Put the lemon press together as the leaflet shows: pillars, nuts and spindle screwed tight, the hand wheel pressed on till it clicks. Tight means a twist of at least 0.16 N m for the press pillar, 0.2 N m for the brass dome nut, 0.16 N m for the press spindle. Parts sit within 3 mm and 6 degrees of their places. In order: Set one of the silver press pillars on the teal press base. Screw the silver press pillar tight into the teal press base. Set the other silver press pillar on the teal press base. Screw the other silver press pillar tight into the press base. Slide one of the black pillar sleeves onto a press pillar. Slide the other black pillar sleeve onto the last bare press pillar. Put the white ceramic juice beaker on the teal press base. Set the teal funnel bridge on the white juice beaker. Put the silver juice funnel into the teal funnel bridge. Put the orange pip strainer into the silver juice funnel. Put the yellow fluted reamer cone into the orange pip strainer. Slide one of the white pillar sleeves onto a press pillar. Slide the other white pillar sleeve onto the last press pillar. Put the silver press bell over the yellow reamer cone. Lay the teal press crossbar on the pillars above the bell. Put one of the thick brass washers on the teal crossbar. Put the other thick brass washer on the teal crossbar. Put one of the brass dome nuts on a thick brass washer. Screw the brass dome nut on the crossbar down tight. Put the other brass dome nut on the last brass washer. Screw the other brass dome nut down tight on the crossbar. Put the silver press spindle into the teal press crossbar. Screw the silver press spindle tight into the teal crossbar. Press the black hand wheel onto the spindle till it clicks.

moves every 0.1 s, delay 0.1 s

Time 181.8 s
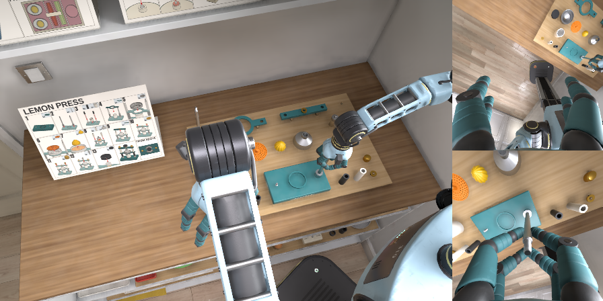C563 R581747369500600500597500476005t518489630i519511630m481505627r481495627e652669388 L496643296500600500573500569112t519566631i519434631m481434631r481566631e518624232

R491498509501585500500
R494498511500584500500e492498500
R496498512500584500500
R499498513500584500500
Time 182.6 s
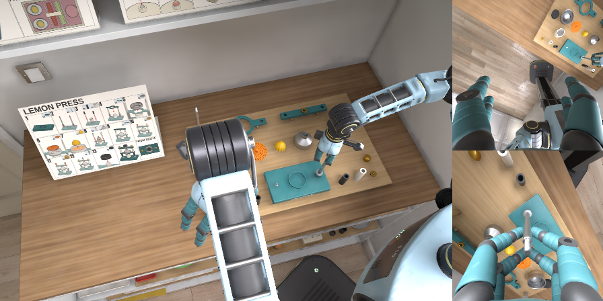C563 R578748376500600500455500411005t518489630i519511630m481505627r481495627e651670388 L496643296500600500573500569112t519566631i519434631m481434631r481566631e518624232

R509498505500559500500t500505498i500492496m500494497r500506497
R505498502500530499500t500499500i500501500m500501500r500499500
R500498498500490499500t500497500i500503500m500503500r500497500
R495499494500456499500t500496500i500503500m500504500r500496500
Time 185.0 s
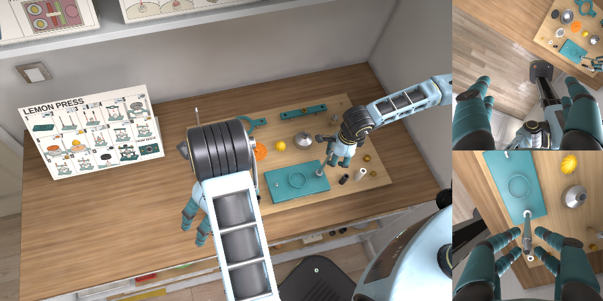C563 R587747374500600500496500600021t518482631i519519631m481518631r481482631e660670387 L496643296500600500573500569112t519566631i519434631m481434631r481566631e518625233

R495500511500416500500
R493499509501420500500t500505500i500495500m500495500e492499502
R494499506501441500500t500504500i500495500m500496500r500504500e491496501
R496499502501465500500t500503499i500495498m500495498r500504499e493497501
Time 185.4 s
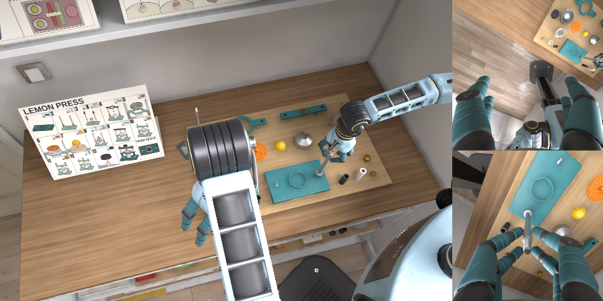C563 R586747377500600500421500562011t518487631i519514631m481514631r481486631e659671387 L496643296500600500573500569112t519566631i519434631m481434631r481566631e518625232

R498500500500484500500t500512494i500481491m500481491r500518492e497499501
Rt500520489i500470482m500471482r500528483
Rm500475485r500525485
Rt500518491i500473484m500480488r500520488
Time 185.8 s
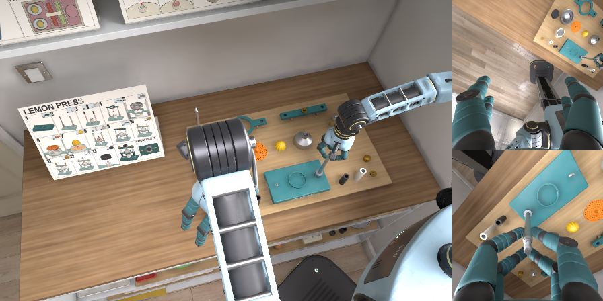C563 R585747378500600500410500544005t518490630i519511630m481504627r481494628e657670387 L496643296500600500573500569112t519566631i519434631m481434631r481566631e518624232

Rt501512495i500480491m500487494r500513494
Rt501507498i500488495m500495498r500505498
hold
Ri500488495r500505498
Rt500507497i500489496m500496498r500505498
Ri500490496r500504498
Rt500506498i500491497m500497499r500503499
Rt500505498m500497499
hold
Rm500498499r500502499
Ri500492497
R502500498500513500500t500505498
R505500495500537500500
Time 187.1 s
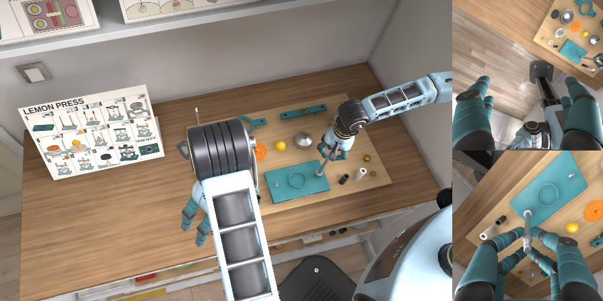C563 R585747378500600500410500543007t519489631i519512631m481506629r481492629e658670387 L496643296500600500573500569112t519566631i519434631m481434631r481566631e518624232

R507500492500560500500i501492497e506501499
R508500489500575500500i501492497e505498498
R506500487500581500500t500507498i501490496m500496498r500505498
R504500486500583500500t500508497i501487494m500493497r500507497
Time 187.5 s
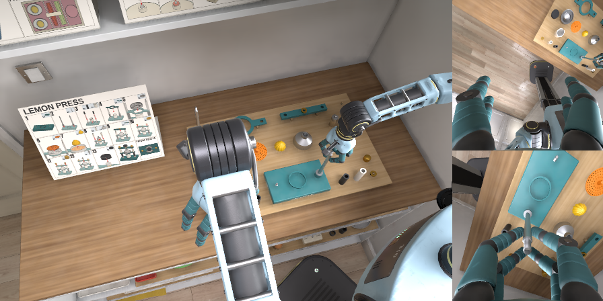C563 R586747376500600500441500581007t518488631i519512631m481506629r481492629e659670387 L496643296500600500573500569112t519566631i519434631m481434631r481566631e518624232

R501500486500584500500t500509496i501485493m500492496r500509496
R498500486500584500500t500510496i501484493m500491496r500509496
R495500487500585500500i501484492m500490495r500510495e489497502
R492500488500585500500t501511495i501483492
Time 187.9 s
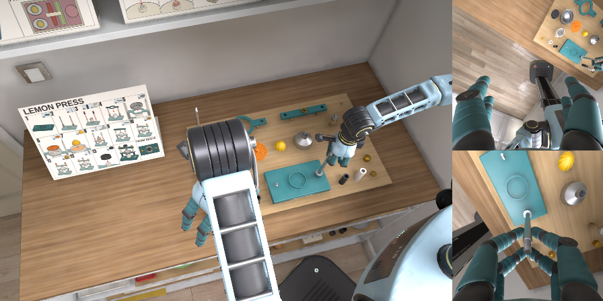C563 R587747372499600500525500597006t518489630i519512631m481505628r481493628e659671387 L496643296500600500573500569112t519566631i519434631m481434631r481566631e518625233

R490500490500585500500i501484492
R489500493500584500500
R488500496500584500500t500510496
R487499499500584501500i501483492m500489495r500510495e486499502
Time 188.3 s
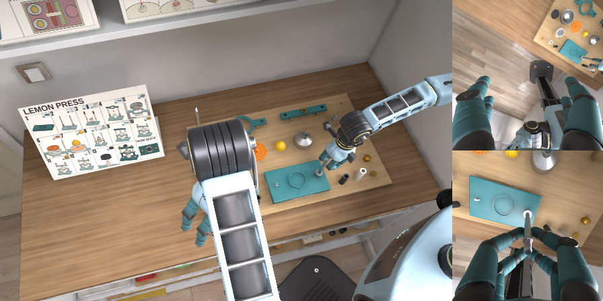C563 R584747369500600500591500541006t518489630i519512631m481505628r481493628e655670387 L496643296500600500573500569112t519566631i519434631m481434631r481566631e518624232

R487499502500584501500e485496501
R488499505500584501500t501511495i501482491m500489494r500511494
R490500507500585500500
R492500509500585500500i501483492r500510495
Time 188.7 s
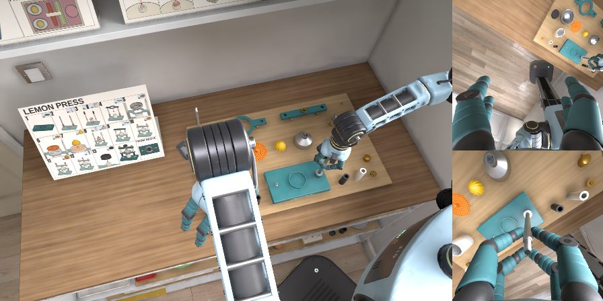C563 R580748369500600500589500455006t518489630i519512630m481505628r481493628e651669388 L496643296500600500573500569112t519566631i519434631m481434631r481566631e518624232

R495500511500585500500e494499500
R497500512500584500500
R501499513500584500500
R504499512500584500500i501482491r500511494
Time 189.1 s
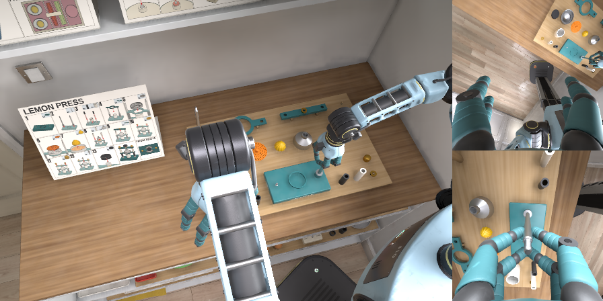C563 R578748372500600500520500402006t519489630i519512630m481505628r481493628e649669388 L496643296500600500573500569112t519566631i519434631m481434631r481566631e518625232

R506500511500584500500
R509500510501584500500e507499499
R509499507501571500500t500506498i500491496m500494497r500506497
R507499503500546500500t500501500i500501500m500499500r500500501
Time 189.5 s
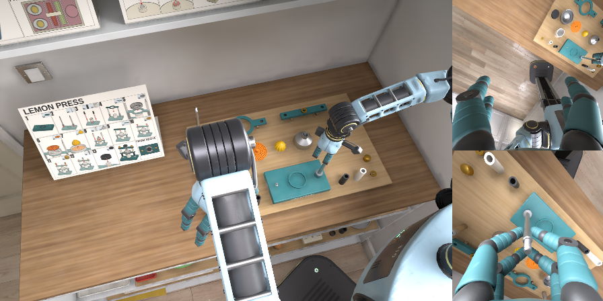C563 R579748376500600500436500423006t519489630i519511630m481505628r481493628e651670388 L496643296500600500573500569112t519566631i519434631m481434631r481566631e518625232

R502499500500510500500t500498500i500502500m500502500r500498500
R497500496500473500500t500496500i500504500m500504500r500496500
R494500493500445500500t500494500i500505500m500508501r500494500
R493500490500430500500i500505500m500509501r500493501e489498501
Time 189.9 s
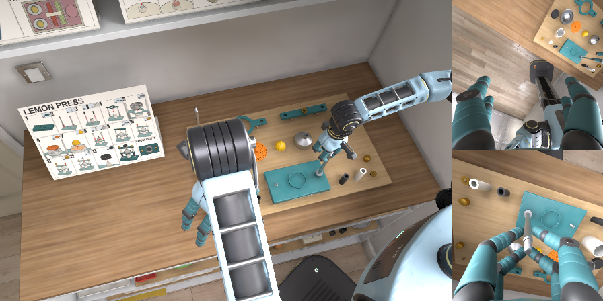C563 R580748377500600500417500444011t518487631i519514631m481507629r481491629e652670388 L496643296500600500573500569112t519566631i519434631m481434631r481566631e518625233

R494499488500423500500i500503500m500509502r500493502
R497499487500421500500
R499499486500420500500m500504501
R502500487500420500500r500498501
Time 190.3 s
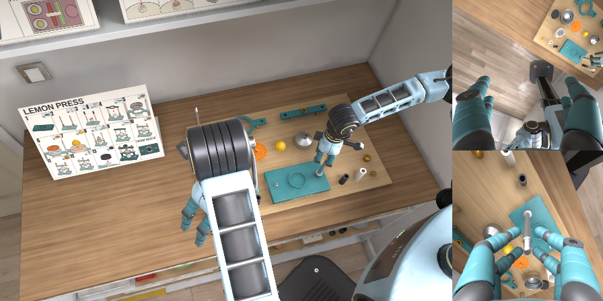C563 R578748374500600500479500402020t518482631i519519631m481516630r481484630e650669388 L496643296500600500573500569112t519566631i519434631m481434631r481566631e518624232

R505500487500420501500e502501500
R507500488500420500500e504500500
R510499490500420500500e506498499
R511499492500420500500e508499499
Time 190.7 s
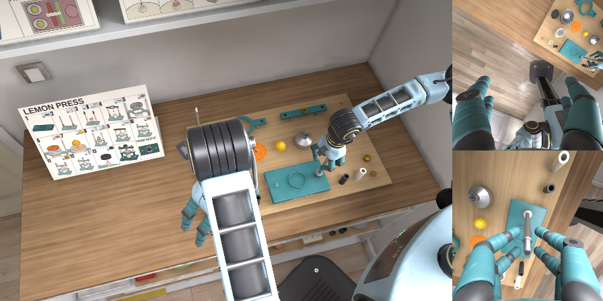C563 R579748370500600500560500420020t518482631i519519631m481518631r481482631e650670388 L496643296500600500573500569112t519566631i519434631m481434631r481566631e518624232

R513499495500420500500e512501499
R513500497500420500500e512500499
R514500500500420500500e512500498
R513500502500419500500
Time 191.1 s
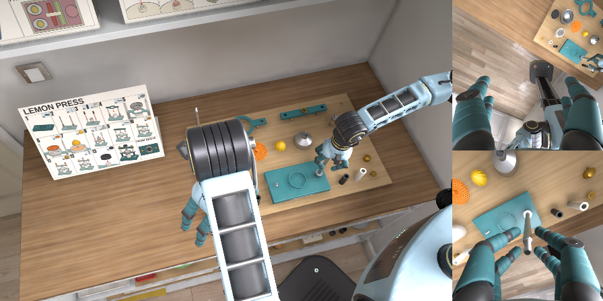C563 R582748369500600500600500492020t518482631i519519631m481518631r481482631e653670388 L496643296500600500573500569112t519566631i519434631m481434631r481566631e518624232

R512499505500419500500
R511499507500419500500
R509499509500420500500e509500498
R507500510500420500500
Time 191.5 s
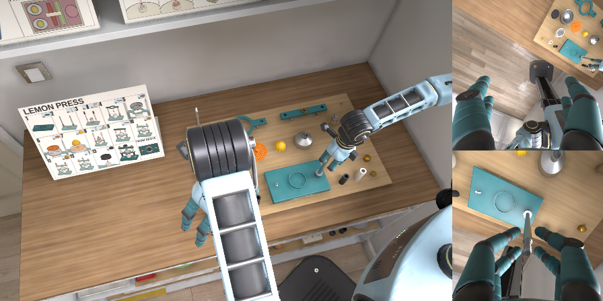C563 R586748370500600500571500570020t518482631i519519631m481518631r481482631e657670387 L496643296500600500573500569112t519566631i519434631m481434631r481566631e518625233

R504500511500420500500
R501500512500420500500
R498499512500420500500e497498500
R496499511501420500500
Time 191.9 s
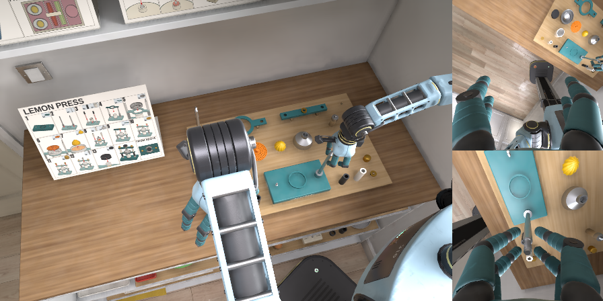C563 R587748374500600499494501600020t518482631i519519631m481518631r481482631e659671387 L496643296500600500573500569112t519566631i519434631m481434631r481566631e518625232

R493499510501419500500t500504500i500496500m500496500r500505500
R491499508500419500500
R492500505500432500500t500504500i500496500r500505499
R495500503500455500500t500504500i500496500m500496500r500504500
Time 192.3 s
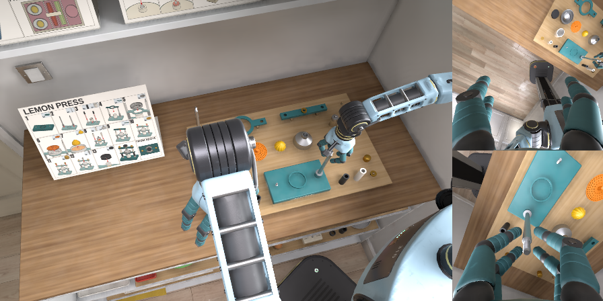C563 R585748377500600500421500561015t518485631i519516631m481516631r481485631e658670387 L496643296500600500573500569112t519566631i519434631m481434631r481566631e518625233

Ri500496500m500496500
Rt500507497i500489496m500489496r500512495
Rt500515492i500477488m500477488r500524487
Rt500518490i500472483m500474484r500527483
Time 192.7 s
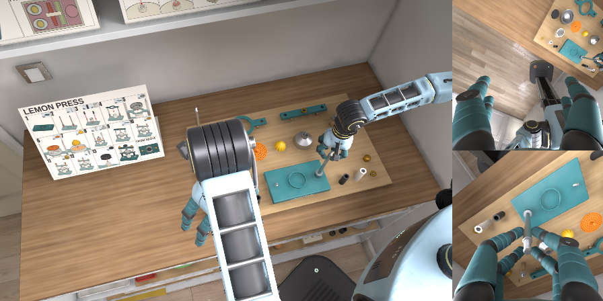C563 R584748378500600500404500526009t518488631i519513631m481510630r481490630e657671387 L496643296500600500573500569112t519566631i519434631m481434631r481566631e518625233

R500499499t500516492i500475485m500480488r500520487
R502499498500512500500t500517492i500473485m500479487r500521487e500497500
R505498496500533500500t500518491i500472484m500478486r500523486
R508499494500553500500m500477486
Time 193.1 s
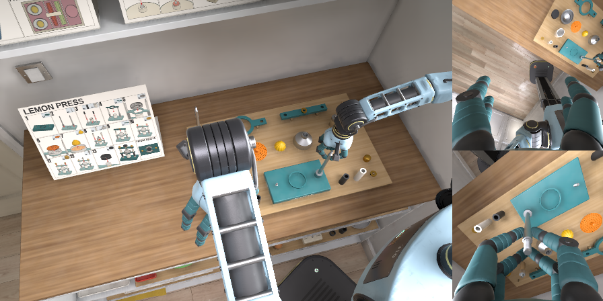C563 R584748378500600500404500528005t518489630i519511630m481506628r481496628e657671387 L496643296500600500573500569112t519566631i519434631m481434631r481566631e518625233

R509499492500566500500
R508499490500571500500e506499499
R506499489500573500500i500473484m500478486r500521486e503498499
R504499488500574500500t501517492i500474485m500479487r500521487e503498500
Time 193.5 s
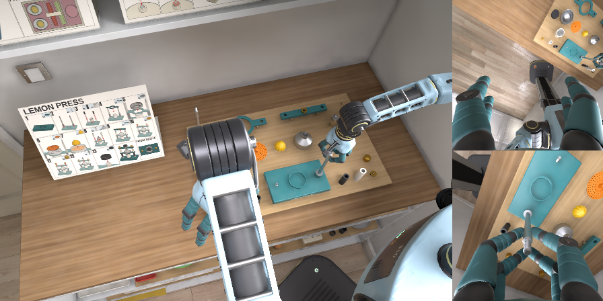C563 R586748376500600500437500577005t518489630i519511630m481506628r481496628e659671387 L496643296500600500573500569112t519566631i519434631m481434631r481566631e518625232

R502499487500574500500e499499500
R500499487500574501500m500480488r500520487e496500500
R497499487500574500500i500475486r500520488e494498501
R495499488500574500500t500516492
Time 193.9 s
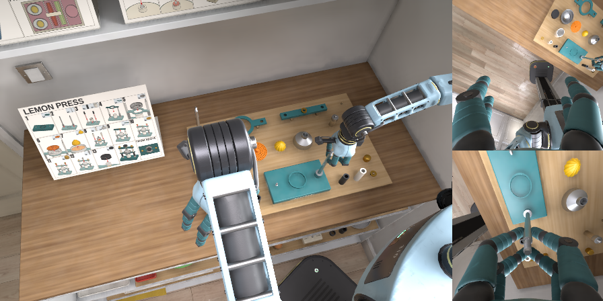C563 R587748373500600500510500600005t519489630i519511630m481506628r481496628e659670387 L496643296500600500573500569112t519566631i519434631m481434631r481566631e518624232

R493499490500574500500r500519488
R491499491500574500500
R490499493500574501500
R489499495500574501500e488498502
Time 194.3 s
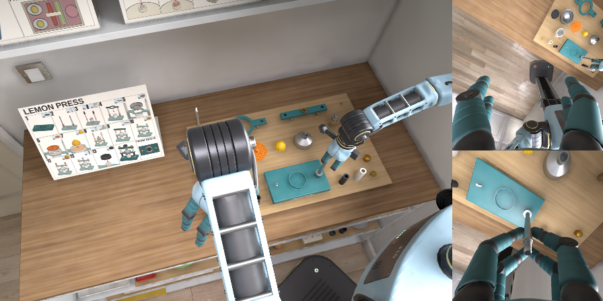C563 R585748370500600500577500563005t518489630i519511630m481506628r481496628e656670387 L496643296500600500573500569112t519566631i519434631m481434631r481566631e518625233

R489499498500574500500e487498502
R490499499500563500500t500508497i500487494m500490495r500510495e486496501
R494499500500543500500t500501500i500501500m500499500r500499500e492498501
R497499500501524500500t500498500i500502500m500502500r500498500
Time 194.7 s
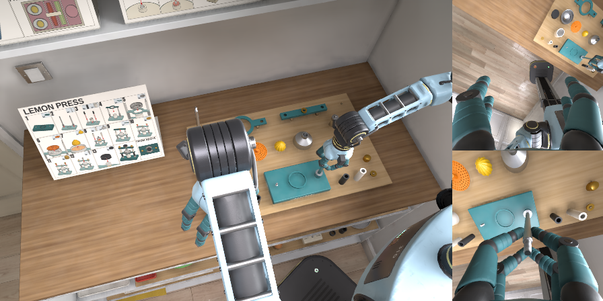C563 R582748368500600500600500492006t518489630i519511630m481506628r481496628e653670388 L496643296500600500573500569112t519566631i519434631m481434631r481566631e518624232

Rt500496500i500504500m500504500r500496500
Rt500489500i500510500m500512501r500487501
Rt500485501i500514501m500516502r500483502
Rt500489501i500511501m500515502r500484502
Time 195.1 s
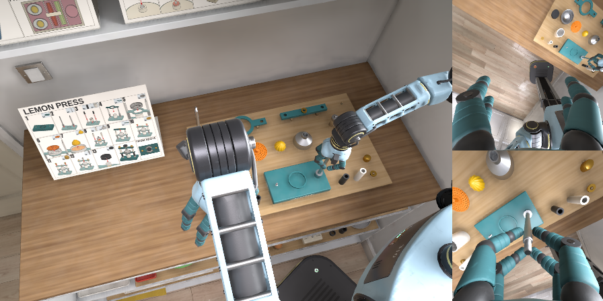C563 R581748369500600500596500471016t518484630i519516630m481511629r481490629e651669388 L496643296500600500573500569112t519566631i519434631m481434631r481566631e518624232

Rr500489501
Ri500502500m500506501
hold
hold
